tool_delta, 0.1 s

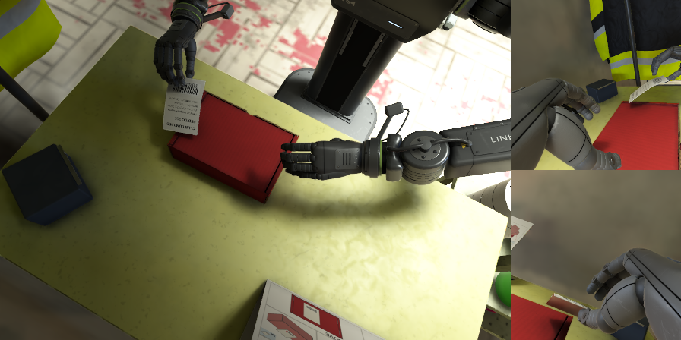R -98 580 399, 8 62 -78, -40 -70 -60, 19, tips 12 23 105, 17 54 105, 3 54 105, -11 54 102, -23 57 92. L 127 553 245, -47 78 41, 88 37 31, 53, tips 13 -6 104, 18 -72 105, 3 -71 106, -10 -73 102, -23 -74 92. Base. Camera 730, 7 94 34, 100 -8 0

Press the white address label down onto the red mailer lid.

R500499501500500500499t500500499i500500500m500500500r500500500l500500500 L500500501500500500501t500500500m500500500r500501500l500500500 B500500500
